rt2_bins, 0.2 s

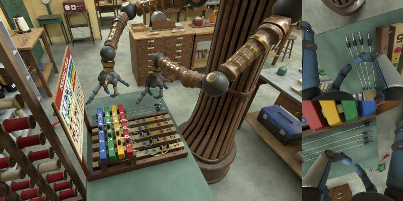R 685 -384 167, 9 -7 -99, 7 -100 7, 14, tips 0 -17 163, 146 0 157, 0 17 163, -146 0 157. L 430 -254 96, 9 -7 -99, -6 100 -7, 14, tips 0 17 163, 143 0 160, 0 -17 163, -146 0 158. Base. Camera 1078 470 853, -51 -58 -63, -75 66 -1

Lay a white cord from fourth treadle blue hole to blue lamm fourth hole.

0 129 107 94 138 133 93 237 128 128 128 128 128 128 128 128 128 128 128 128 120 116 114 138 133 94 237 128 128 128 128 128 128 128 128 128 128 128 128 128 128 128
